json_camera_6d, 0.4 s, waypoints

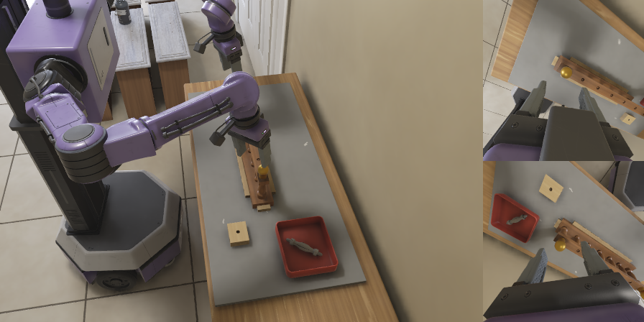R 30 -14 1050, 16 65 75, -79 -37 49, 66. L -28 -274 1277, 16 65 74, 47 62 -63, 66. Base. Camera 988, 0 -66 -75
{"right": {"position": [0.030, -0.014, 1.050], "rotation": [-0.594, 0.665, -0.453, -0.790, -0.372, 0.488], "gripper": 0.066}, "left": {"position": [-0.028, -0.274, 1.277], "rotation": [0.870, -0.449, 0.205, 0.467, 0.615, -0.635], "gripper": 0.066}, "base": [0.000, 0.000, 0.000]}

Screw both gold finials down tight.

{"right": {"position": [-0.003, -0.021, 1.034], "rotation": [-0.366, 0.803, -0.470, -0.871, -0.118, 0.477], "gripper": 0.066}, "left": {"position": [-0.062, -0.280, 1.262], "rotation": [0.696, -0.682, 0.224, 0.637, 0.442, -0.632], "gripper": 0.066}, "base": [0.000, 0.000, 0.000]}
